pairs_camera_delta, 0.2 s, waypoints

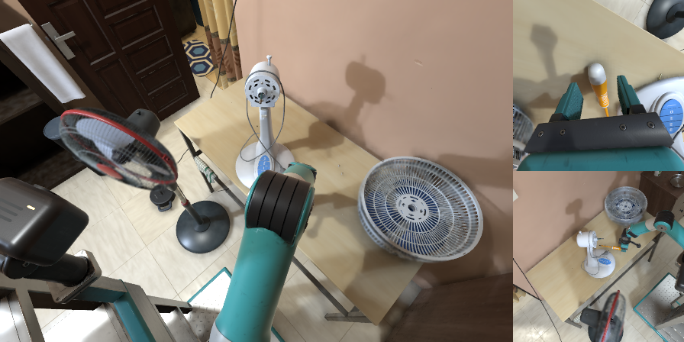R 137 112 843, 7 47 88, -97 -18 18, 57. Camera 1589, -6 -51 -86

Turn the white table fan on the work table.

position x=+1 y=+1 z=+4 grip=-4
